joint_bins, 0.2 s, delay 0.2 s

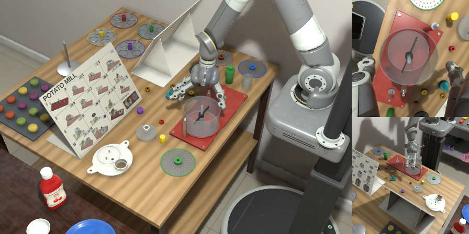R joints -10 27 -7 129 20 32 -50, 457 69 150, -2 16 -99, 94 34 3, 152, tips 0 -88 178, 30 125 157, 0 88 179, -30 125 157. Torso joints 893. Camera -149 1188 1373, 38 -58 -72, -84 -55 0

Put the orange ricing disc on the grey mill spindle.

128 123 125 128 123 134 128 237 128 139 129 128 128 128 128 118 128 128 128 128 128
